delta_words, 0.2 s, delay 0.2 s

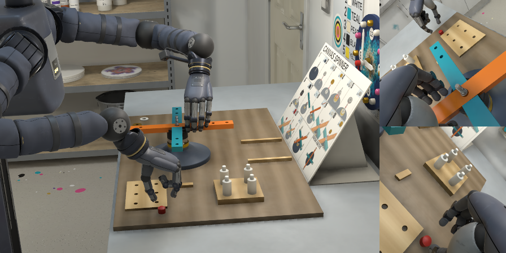R -89 659 1310, 0 100 0, 94 0 33, 19, tips 15 23 124, 15 70 125, 6 44 75, -10 40 67, -22 39 59. L -23 610 1633, -7 100 0, 7 1 100, 40, tips 15 -19 124, 21 -75 126, 4 -74 125, -12 -75 122, -28 -76 109. Base. Camera 1569, -2 35 94, 100 4 0

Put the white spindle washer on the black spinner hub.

R right 0t500499500i500500500m499500500r500500500l500500500 L up 14 close 1t500500500i500500500m500500500r500500500l500500500 B500500500
